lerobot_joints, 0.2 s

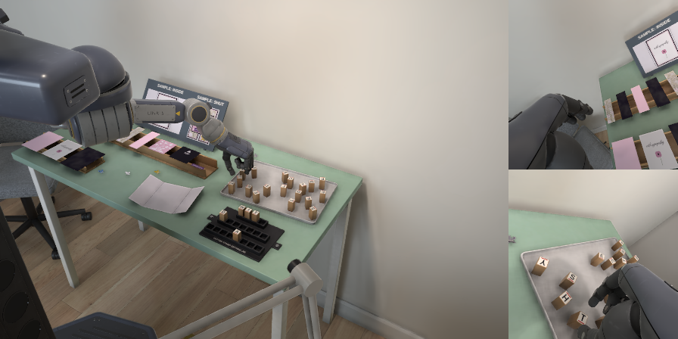R joints -47 68 104 91 -82 -42 26, 493 -327 60, 0 -1 -100, 39 -92 1, 14, tips 15 26 124, 15 67 126, 6 43 74, -10 40 66, -21 39 59. L joints 70 72 -52 111 65 -98 24, 455 330 321, 0 0 -100, -100 0 0, 96, tips 15 12 123, 21 -106 124, 4 -106 125, -13 -107 122, -28 -104 102. Torso joints 500. Base. Camera -504 -684 801, 78 25 -57, 30 -95 0
{"right_j1.pos": -47.2, "right_j2.pos": 67.7, "right_j3.pos": 104.2, "right_j4.pos": 91.4, "right_j5.pos": -82.3, "right_j6.pos": -42.3, "right_j7.pos": 25.5, "right_grip.pos": 15, "right_thumb_x.pos": 14.9, "right_thumb_y.pos": 26.1, "right_thumb_z.pos": 124.3, "right_index_x.pos": 15.3, "right_index_y.pos": 67.5, "right_index_z.pos": 125.7, "right_middle_x.pos": 6.1, "right_middle_y.pos": 43.4, "right_middle_z.pos": 74.0, "right_ring_x.pos": -9.7, "right_ring_y.pos": 40.1, "right_ring_z.pos": 65.9, "right_little_x.pos": -21.4, "right_little_y.pos": 38.9, "right_little_z.pos": 59.4, "left_j1.pos": 70.4, "left_j2.pos": 72.2, "left_j3.pos": -51.9, "left_j4.pos": 111.1, "left_j5.pos": 65.4, "left_j6.pos": -98.2, "left_j7.pos": 24.0, "left_grip.pos": 100, "left_thumb_x.pos": 15.1, "left_thumb_y.pos": 12.0, "left_thumb_z.pos": 123.1, "left_index_x.pos": 21.1, "left_index_y.pos": -105.7, "left_index_z.pos": 124.2, "left_middle_x.pos": 4.0, "left_middle_y.pos": -106.2, "left_middle_z.pos": 125.3, "left_ring_x.pos": -12.5, "left_ring_y.pos": -106.9, "left_ring_z.pos": 121.5, "left_little_x.pos": -28.1, "left_little_y.pos": -104.4, "left_little_z.pos": 102.2, "t1.pos": 499.8, "forward.pos": 0.0, "left.pos": 0.0, "turn_left.pos": 0.0}

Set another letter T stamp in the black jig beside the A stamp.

{"right_j1.pos": -47.0, "right_j2.pos": 66.4, "right_j3.pos": 106.1, "right_j4.pos": 89.6, "right_j5.pos": -82.3, "right_j6.pos": -40.3, "right_j7.pos": 27.0, "right_grip.pos": 15, "right_thumb_x.pos": 15.1, "right_thumb_y.pos": 26.3, "right_thumb_z.pos": 124.3, "right_index_x.pos": 14.8, "right_index_y.pos": 67.2, "right_index_z.pos": 125.6, "right_middle_x.pos": 5.7, "right_middle_y.pos": 43.7, "right_middle_z.pos": 73.6, "right_ring_x.pos": -9.8, "right_ring_y.pos": 40.2, "right_ring_z.pos": 65.7, "right_little_x.pos": -21.3, "right_little_y.pos": 38.9, "right_little_z.pos": 59.5, "left_j1.pos": 70.4, "left_j2.pos": 72.3, "left_j3.pos": -51.8, "left_j4.pos": 111.0, "left_j5.pos": 65.4, "left_j6.pos": -98.2, "left_j7.pos": 24.0, "left_grip.pos": 100, "left_thumb_x.pos": 15.1, "left_thumb_y.pos": 12.0, "left_thumb_z.pos": 123.1, "left_index_x.pos": 21.1, "left_index_y.pos": -105.7, "left_index_z.pos": 124.2, "left_middle_x.pos": 4.0, "left_middle_y.pos": -106.2, "left_middle_z.pos": 125.3, "left_ring_x.pos": -12.5, "left_ring_y.pos": -106.9, "left_ring_z.pos": 121.5, "left_little_x.pos": -28.1, "left_little_y.pos": -104.4, "left_little_z.pos": 102.2, "t1.pos": 499.3, "forward.pos": 0.0, "left.pos": 0.0, "turn_left.pos": 0.0}
